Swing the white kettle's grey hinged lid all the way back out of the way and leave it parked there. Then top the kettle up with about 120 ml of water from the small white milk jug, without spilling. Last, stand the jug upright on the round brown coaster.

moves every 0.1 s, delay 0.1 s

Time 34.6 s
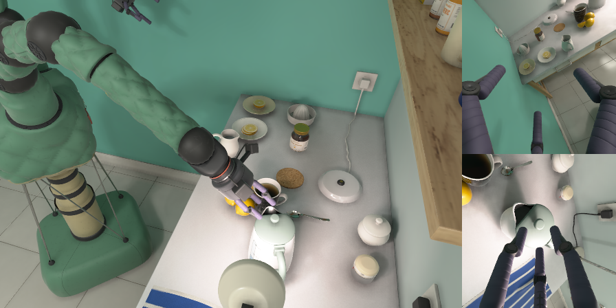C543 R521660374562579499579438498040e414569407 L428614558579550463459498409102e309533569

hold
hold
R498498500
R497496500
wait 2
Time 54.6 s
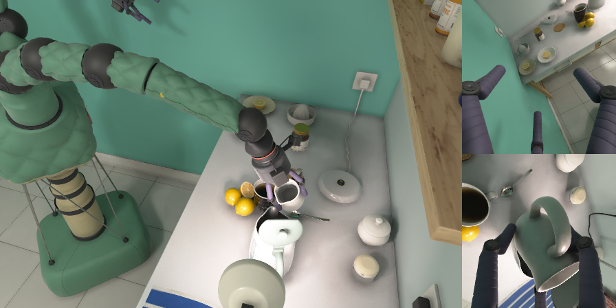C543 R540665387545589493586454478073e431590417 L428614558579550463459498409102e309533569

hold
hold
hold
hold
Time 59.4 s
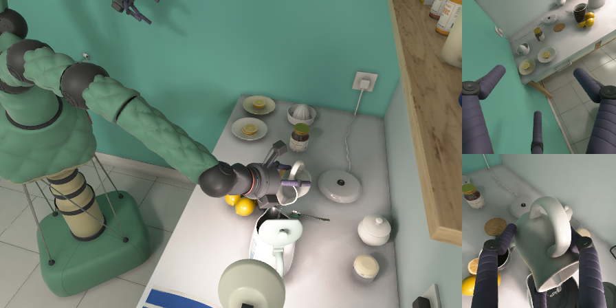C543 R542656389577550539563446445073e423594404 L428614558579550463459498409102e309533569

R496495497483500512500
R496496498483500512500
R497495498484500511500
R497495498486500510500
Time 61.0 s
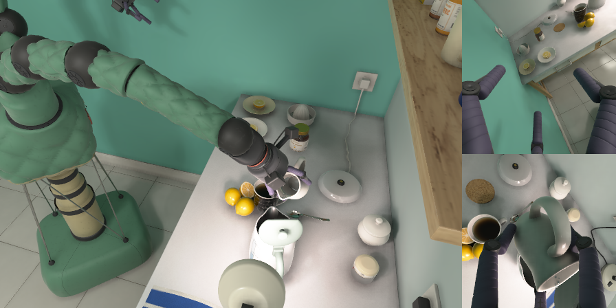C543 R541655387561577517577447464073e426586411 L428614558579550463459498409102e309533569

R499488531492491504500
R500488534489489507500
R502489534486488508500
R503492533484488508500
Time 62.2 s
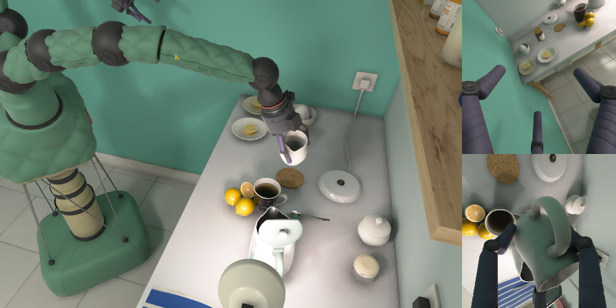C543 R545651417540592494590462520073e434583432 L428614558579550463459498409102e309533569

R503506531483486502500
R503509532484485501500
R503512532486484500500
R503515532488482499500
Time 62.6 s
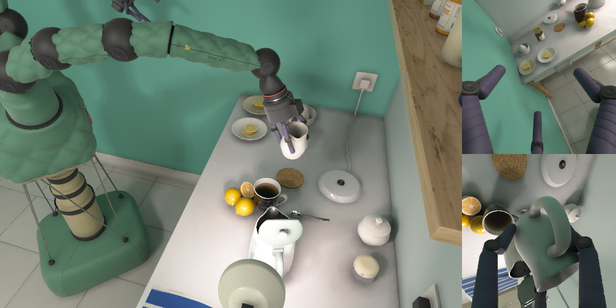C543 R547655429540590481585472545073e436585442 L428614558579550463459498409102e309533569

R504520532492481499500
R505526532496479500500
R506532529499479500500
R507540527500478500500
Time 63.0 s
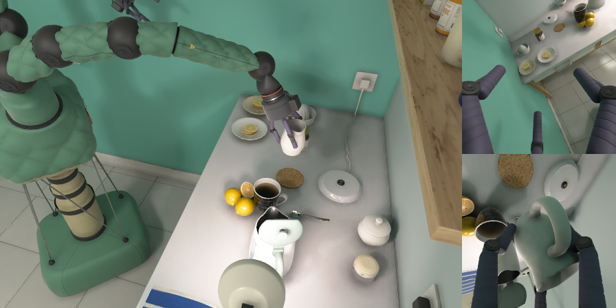C543 R549662439544588481574477563073e437586445 L427614558579550463459498409102e309533569

R507547523500479499500
R508553519500481499500
R507555513500485499500
R506553508500489499500
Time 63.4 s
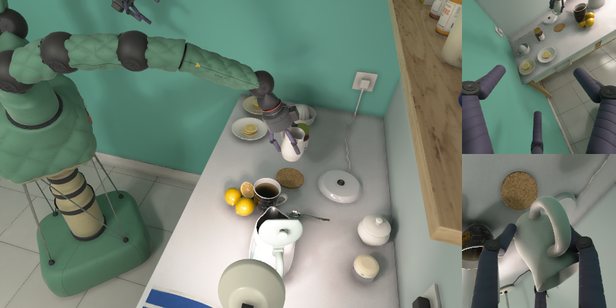C543 R552678448547588492556477580073e440597446 L428614558579550463459498409102e309533569

R504543504500493499500
R503531501
R501516500
hold
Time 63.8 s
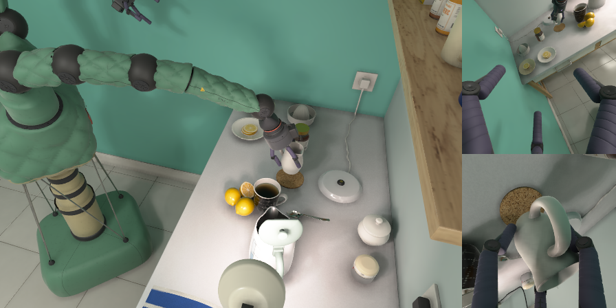C543 R555696450548588497547477585073e443612448 L428614558579550463459498409102e309533569

hold
R497497500
hold
R498499500
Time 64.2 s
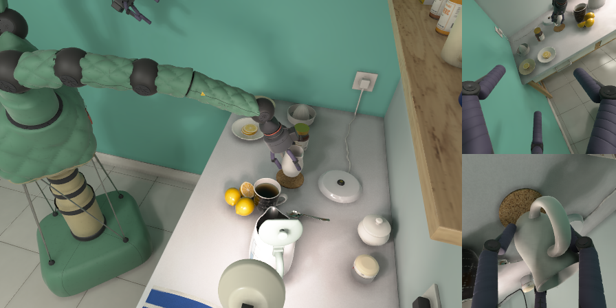C543 R555698450548588498547477585073e443614448 L427614558579550463459498409102e308533569

R498505500501501500500
R498512500
R497516500501501500500
R498513500
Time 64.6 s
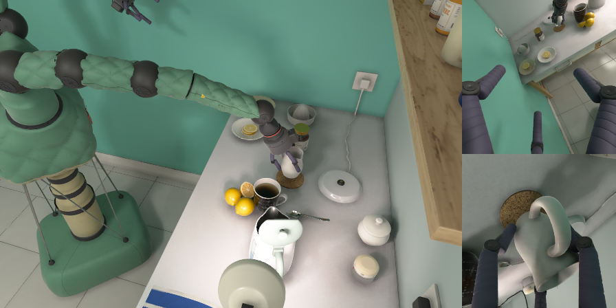C543 R555700450547588498547477585073e443617448 L427614558579550463459498409102e309533569

R498508500
R498505500
hold
R497500500
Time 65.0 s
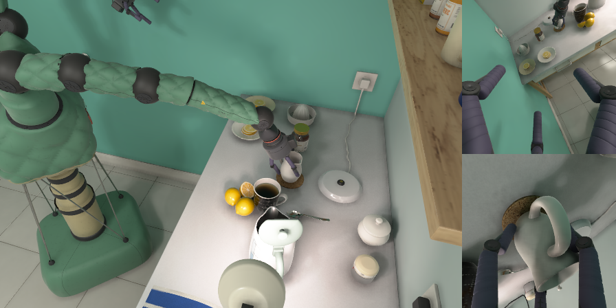C543 R555705449548588498548476585073e443622449 L428614558579550463459498409102e309533569

hold
hold
R498497500
hold
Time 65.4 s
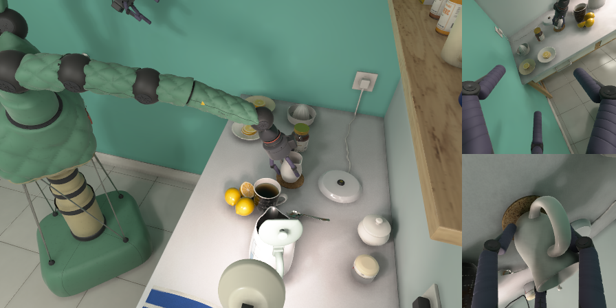C543 R555705449548588498548476584073e443622449 L427614558579550463459498409102e309533569

hold
hold
R498498501500500499519
hold
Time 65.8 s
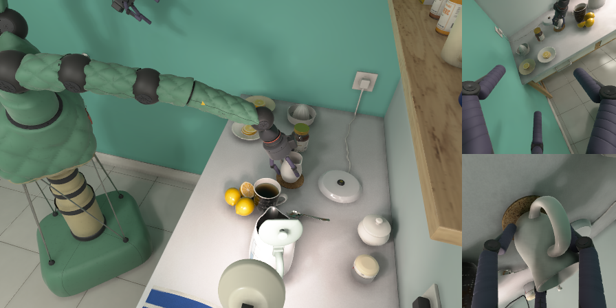C543 R555705449548588498548476585073e443622449 L428614558579550463459498409102e309533569

hold
R498498500500500500500
hold
R498497500
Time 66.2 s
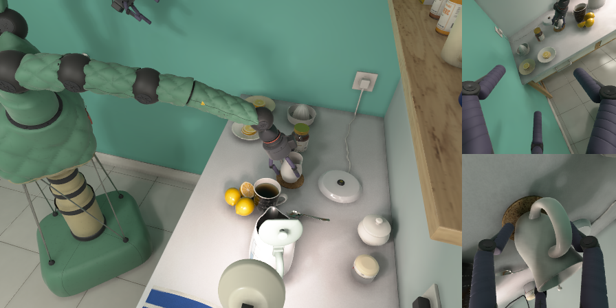C543 R555705449548588498548476585087e443622449 L428614558579550463459498409102e309533569

R496494501
R492487501
R486477501
R480464501500500500500
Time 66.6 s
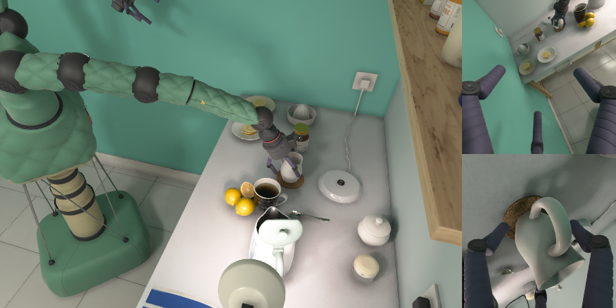C543 R554704449548588498548476585092e443619448 L428614558579550463459498409102e309533569

R476455501
R475448501
R476446501
R478445501
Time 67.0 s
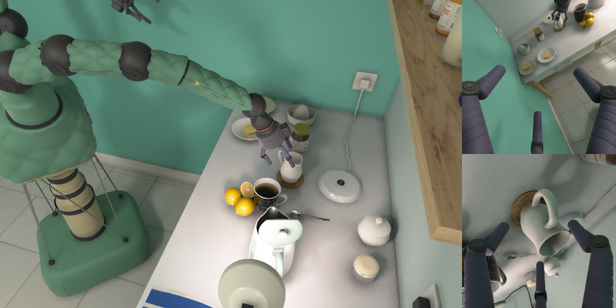C543 R547691450548588498547476585092e439598444 L427614558579550463459497409102e309533569

R480447501
R484454501
R488465501
R493479501
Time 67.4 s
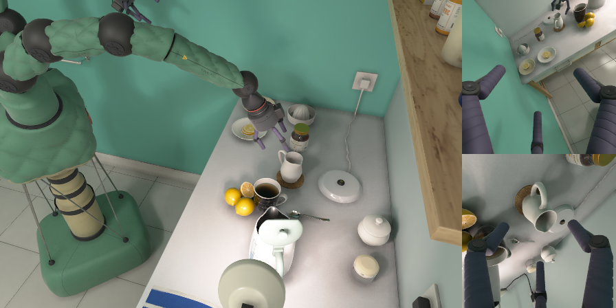C543 R540672450548587498547476585092e432579441 L427614558579550463459498409102e309533569

hold
hold
hold
hold
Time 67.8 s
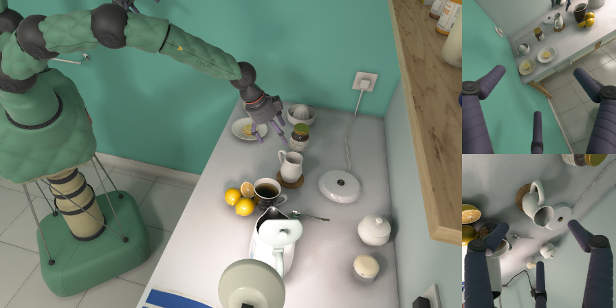C543 R539669450548588498548476585092e431577441 L428614558579550463459498409102e309533569

hold
hold
hold
hold
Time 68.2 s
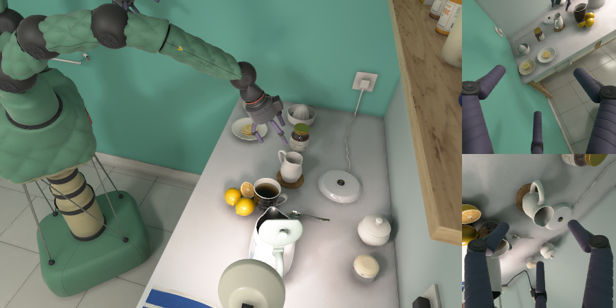C543 R539668450548588498548476585092e431577441 L427614558579550463459498409102e309533569

hold
hold
hold
hold
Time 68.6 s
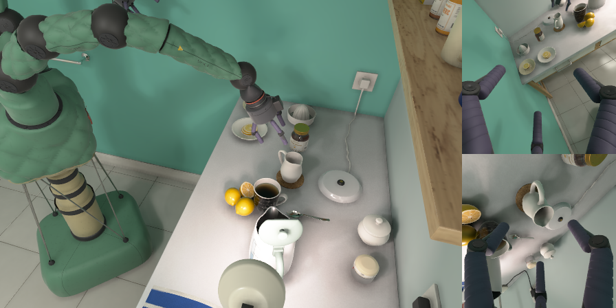C543 R539669450548588498548476585092e431577441 L427614558579550463459498409102e309533569

hold
hold
hold
hold
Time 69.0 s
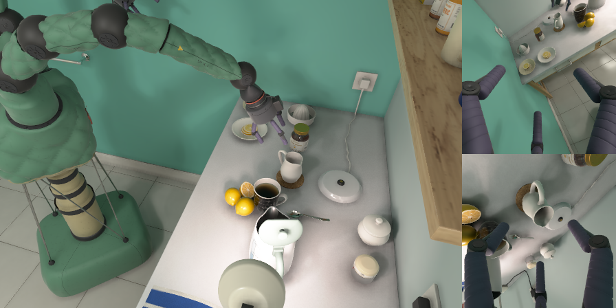C543 R539668450548588498548476585092e431577441 L427614558579550463459498409102e309533569

hold
hold
hold
hold
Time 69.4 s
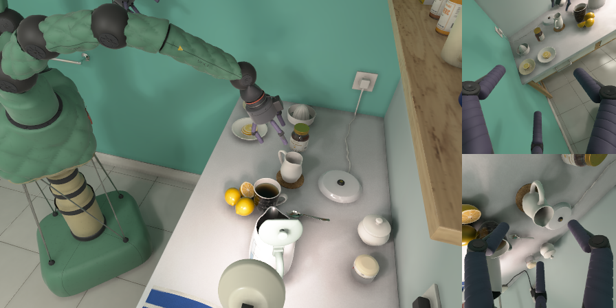C543 R539668450548588498548476585092e431577441 L427614558579550463459498409102e309533569

done
